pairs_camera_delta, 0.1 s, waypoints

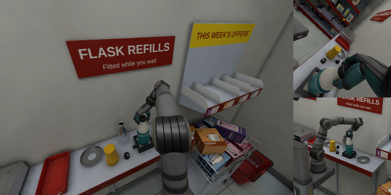R -20 134 633, 1 84 55, -96 17 -24, 35, tips 11 16 104, 18 63 105, 3 64 105. Base. Camera 653, 0 -84 -54

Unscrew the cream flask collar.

position x=+0 y=+0 z=+0 rotation rx=-0.4 ry=-7.6 rz=-4.6 grip=-16 thumb thumb_x=+2 thumb_y=+17 thumb_z=-4 index index_x=+0 index_y=-11 index_z=-2 middle middle_x=+1 middle_y=-9 middle_z=-2
